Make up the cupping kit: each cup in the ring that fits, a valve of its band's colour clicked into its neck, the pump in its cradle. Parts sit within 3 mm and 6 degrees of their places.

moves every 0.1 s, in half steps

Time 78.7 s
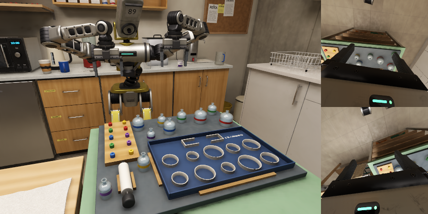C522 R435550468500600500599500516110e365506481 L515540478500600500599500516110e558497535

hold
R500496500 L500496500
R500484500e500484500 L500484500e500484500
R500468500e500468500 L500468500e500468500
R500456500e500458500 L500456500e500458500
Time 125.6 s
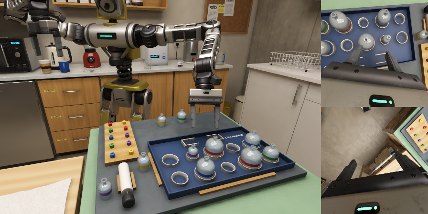C522 R383523439500600500594500466110e328479485 L534575384494586450401500512066e557499473

L434486581500550500500e509466555
L431496583501552502500e506470550
L429502584501552502500e503472540
L429506584502552499500e502476534
L429508584500552500500
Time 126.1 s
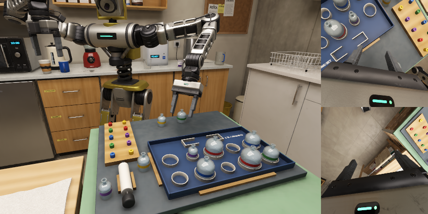C522 R383523439500600500594500466110e328479485 L517574405475587457415501552066e558490485

L432512585501550502500
L432516582501546502500
L435522578503538501500
L451524559503524501500
L471524533500512500500
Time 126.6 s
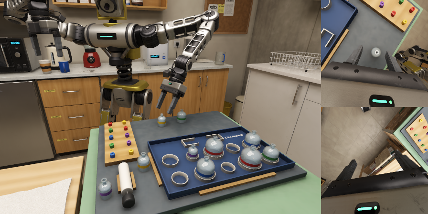C522 R383523439500600500594500466110e328479485 L500579426460587470440500580066e558487488

L486516515
hold
hold
hold
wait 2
L500520500500500500484
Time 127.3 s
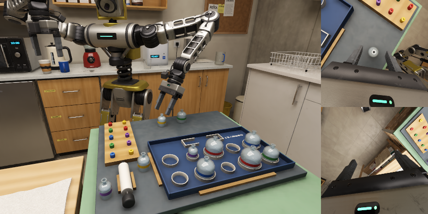C522 R383523439500600500594500466110e328479485 L499580427460587470441500581066e558488487

L500540500
L500548500
L500542500
L498530501
L500518500
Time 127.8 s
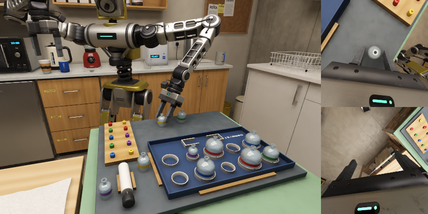C522 R383523439500600500594500466110e328479485 L499591427460587470441500581050e558493480

L500508500
hold
hold
L500500500500500500479
hold
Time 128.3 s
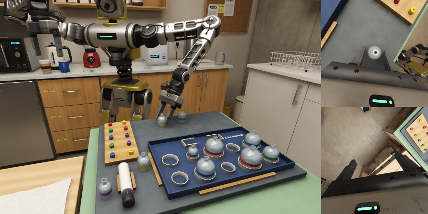C522 R383523439500600500594500466110e328479485 L499592427460587470441500581041e558494480

hold
hold
L502496499
L505478497
L514460489
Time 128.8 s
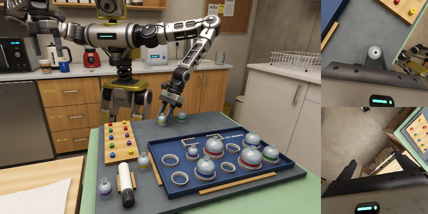C522 R383523439500600500594500466110e328479485 L499590427460587470441500581037e558493481

L542458468500494500500e501482530
L571466446500490500500
L585476436501488502500
L589484431500486500500
L589492431500484500500
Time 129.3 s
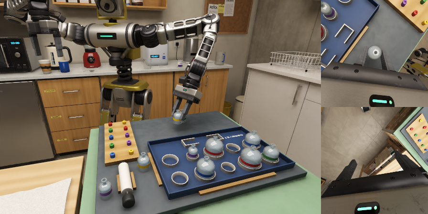C522 R383523439500600500594500466110e328479485 L517582413462587467434500575037e558491485

L589496431500482500500
L590498433500482500500
L592500432499482498500
L592502432499482498500
L589504431499484498500
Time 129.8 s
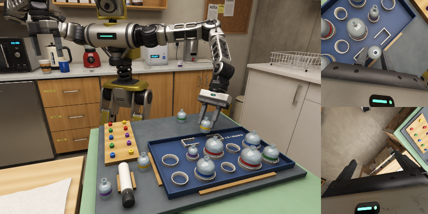C522 R383523439500600500594500466110e328479485 L539581396467587462423499564037e558498478

L590510433499486498500
L585516436499486498500
L565520452
L541520471499496498500
L519514489
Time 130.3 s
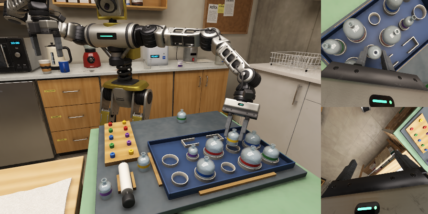C522 R383523439500600500594500466110e328479485 L561585379472586458417500556037e554507464

L505506497
hold
hold
L499508498
L499516498
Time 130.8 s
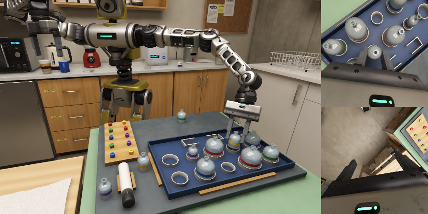C522 R383523439500600500594500466110e328479485 L561587379472587458417500556037e553508463

L499520498
L500518500
L500514500
L500510500
hold
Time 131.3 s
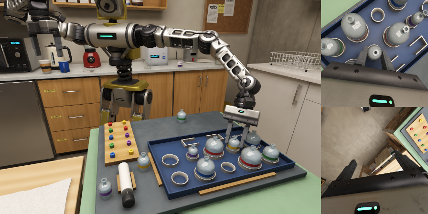C522 R383523439500600500594500466110e328479485 L561591379472586458417500556037e552510461

hold
hold
hold
L500502500500500500519
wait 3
L500488500
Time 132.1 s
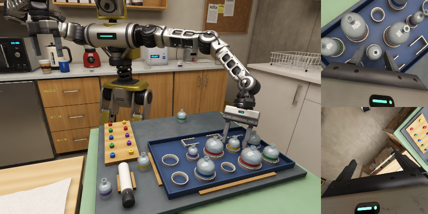C522 R383523439500600500594500466110e328479485 L561591379472586458417500556056e552510461

L499466503
L489444516
L472432540
L460438561e528452586
L450458576
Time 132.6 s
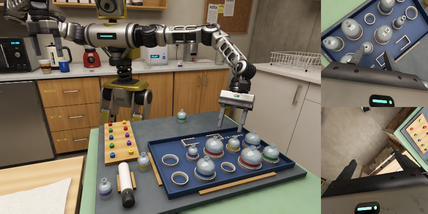C522 R383523439500600500594500466110e328479485 L556577387473587458417501555056e557501474

L443476585501500502500
L441488589
L439496590
L439500590
L439504590e490460557
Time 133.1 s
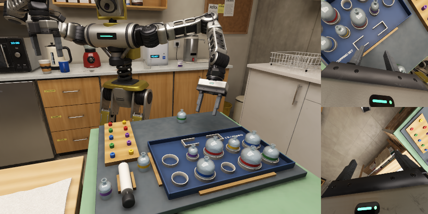C522 R383523439500600500594500466110e328479485 L542574408473586458417501555056e558488495

L439508590e487460552
L441510589
L441514589
L449520575
L466524548
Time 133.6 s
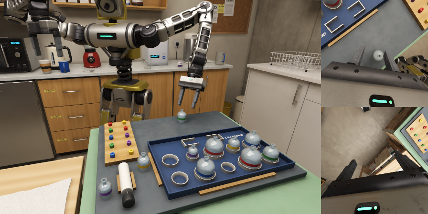C522 R383523439500600500594500466110e328479485 L525577434473586458417500555056e554475503

L482520525
L492510510
hold
hold
hold
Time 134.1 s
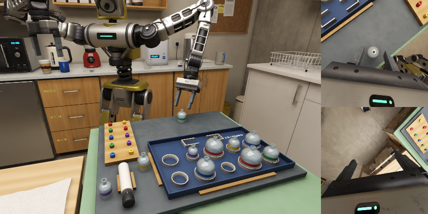C522 R383523439500600500594500466110e328479485 L522579437472587458417500555056e553473499

L502518499
L500536500e498494422
L497546499e493494395
L498548501e496512414
L501538502e501520451
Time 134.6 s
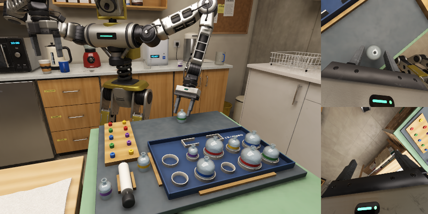C522 R383523439500600500594500466110e328479485 L522589437472587459417500555056e552474482

L501522502
L500510500
hold
hold
L500500500500500500479
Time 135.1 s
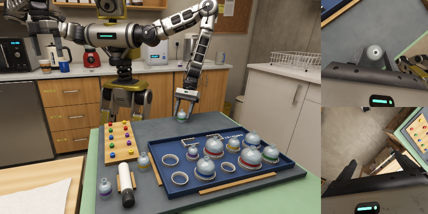C522 R383523439500600500594500466110e328479485 L522592437472587458417500555056e553476478

hold
hold
hold
hold
L501484497
L498464489500500500490
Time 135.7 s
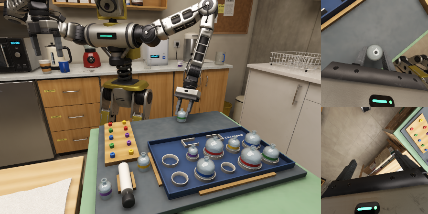C522 R383523439500600500594500466110e328479485 L522589437472587458417500555042e553475479

L491456461500498500500
L483462424500496500500
L479474401502494499500
L474484394500494500500
L473490393498492501500
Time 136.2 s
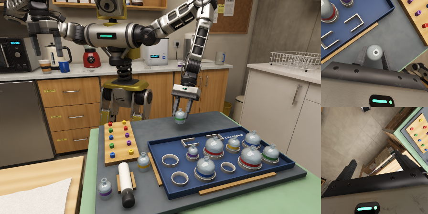C522 R383523439500600500594500466110e328479485 L517582414475587458414500551042e546469469

L475492391498492501500
L475496391498492501500
L475496391498492501500
L475498391497492499500
L475500391497492499500
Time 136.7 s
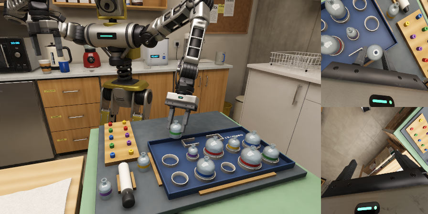C522 R383523439500600500594500466110e328479485 L510582385478587455410500544042e536473449

L475506391500492500500
L476510393500492500500
L482514415
L490518443
L496514470
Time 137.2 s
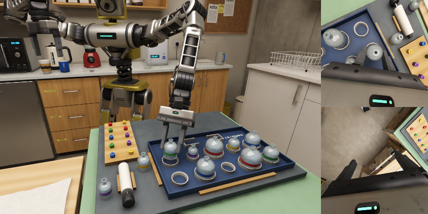C522 R383523439500600500594500466110e328479485 L505585364480587455409499540042e528484436

hold
hold
hold
L502508499
L502516499
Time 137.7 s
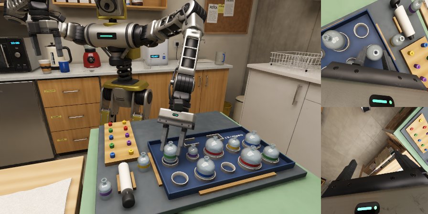C522 R383523439500600500594500466110e328479485 L505586362480587455409500540042e528486435

L500518500
L500516500
L500512500
L500508500
L500504500
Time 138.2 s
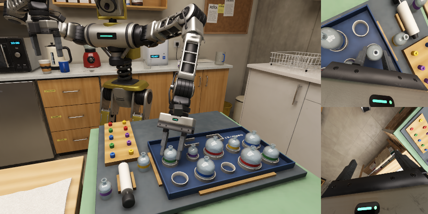C522 R383523439500600500594500466110e328479485 L505590362480587455409500540042e527489434

hold
hold
L500500500500500500510
hold
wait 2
L500496500
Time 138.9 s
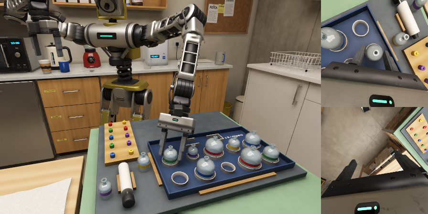C522 R383523439500600500594500466110e328479485 L505591362480587454409500540052e528489434

L500480500
L495460499
L474442495
L451440487
L428464480
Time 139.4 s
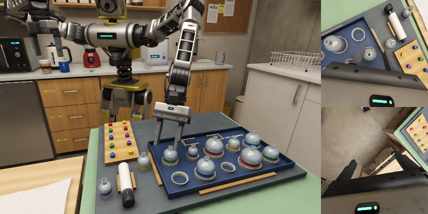C522 R383523439500600500594500466110e328479485 L500579361480587454409500540052e524480435

L415496478
L430512481
L456514489
L479508496
hold
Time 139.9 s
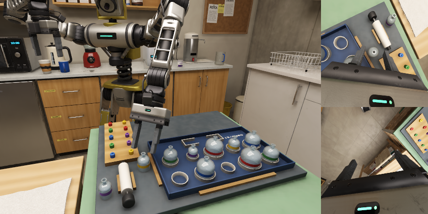C522 R383523439500600500594500466110e328479485 L485580357480587455409500540052e510479428

hold
hold
hold
L502520499
L502540499
L503548501
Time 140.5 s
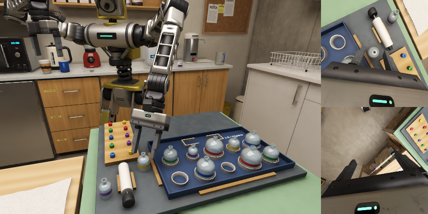C522 R383523439500600500594500466110e328479485 L485586357480587455409500540052e510482427

L500532500
L501514502
hold
L500500500
hold
L500496500
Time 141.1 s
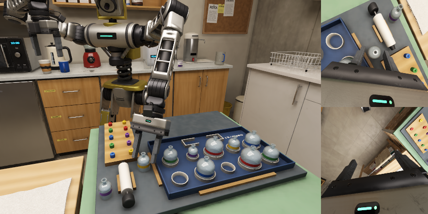C522 R383523439500600500594500466110e328479485 L485589357480587454409500540052e510485426

L500480500
L500458500
L499434503
L501416506
L509410515
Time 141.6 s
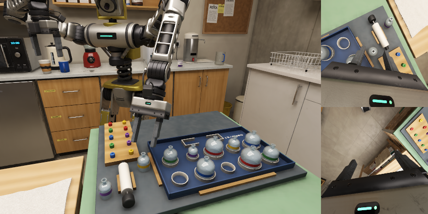C522 R383523439500600500594500466110e328479485 L485575358480587454409500540052e511475430

L517414529500498500500
L525428546
L530440559
L537456571
L539470574
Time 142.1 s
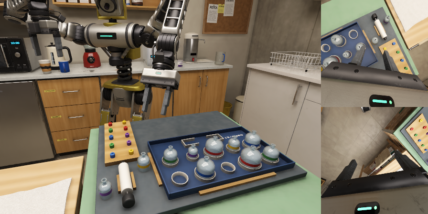C522 R383523439500600500594500466110e328479485 L494556373480586454408500540052e518458445

L531484561
L522494541
L511500519
L503500505
hold
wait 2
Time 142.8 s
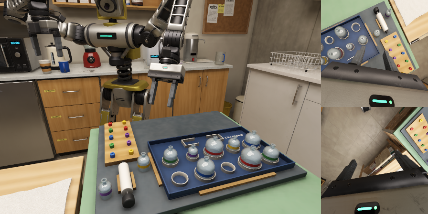C522 R383523439500600500594500466110e328479485 L497554381480587454408500540052e522454453

L504498500
L512494497498498501500
L523490496497494502500
L533486497497492502500
L538484498498492504500
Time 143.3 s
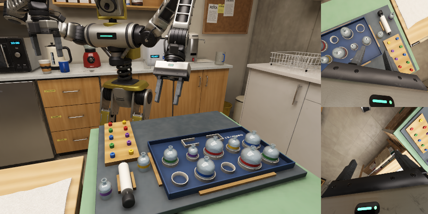C522 R383523439500600500594500466110e328479485 L503552380481585451407499536052e525454456

L546484499499492505500
L552486497497490507500e545518533
L554488501497488507500e547522537
L556494504497486507500e549528539
L555500507498488508500e549534539
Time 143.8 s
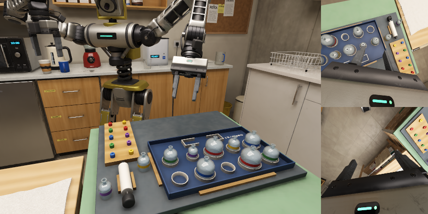C522 R383523439500600500594500466110e328479485 L516549380481583448404495527052e538459465

L552508509501488509500e549544536
L547516509502488511500e550552533
L538526510503490512500e547560528
L527534507504492511500e541566522
L515542505506494510500e536574514
